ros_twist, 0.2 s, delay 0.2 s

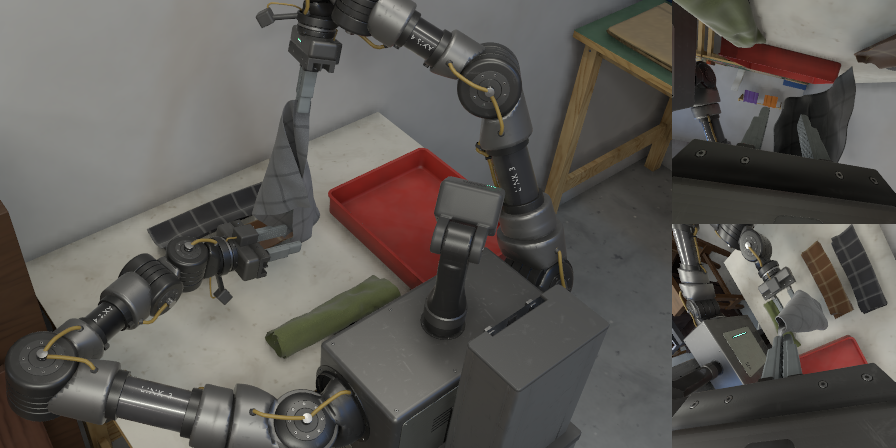R 447 -19 396, -16 33 -93, 91 -31 -27, 2. L 413 38 138, -7 -97 -22, 100 -7 0, 40. Base. Camera -474 658 1212, 56 -46 -69, -61 -79 3

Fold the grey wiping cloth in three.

right_twist: {linear: {x: -0.001, y: 0.002, z: 0.000}, angular: {x: 0.00, y: 0.00, z: 0.00}}
right_gripper: {position: 0.000}
left_twist: {linear: {x: 0.001, y: -0.001, z: -0.002}, angular: {x: 0.00, y: 0.00, z: 0.00}}
left_gripper: {position: 0.038}
cmd_vel: {linear: {x: 0.000, y: 0.000}, angular: {z: 0.00}}
